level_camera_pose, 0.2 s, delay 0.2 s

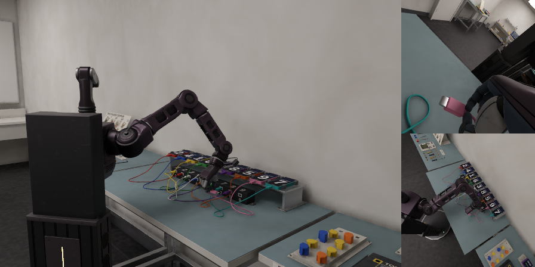R 39 486 1363, -3 100 -1, -71 -2 -70, 0, tips 13 32 90, 16 44 92, 5 38 53, -9 36 47, -19 35 43. Base. Camera 569, 0 17 99, 100 -1 0
R510621591497600499429498430000t500500500i500500500m500500500r500500500l500500500 B500500500

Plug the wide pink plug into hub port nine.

R514622592497600499471498404000t504515491i503486490
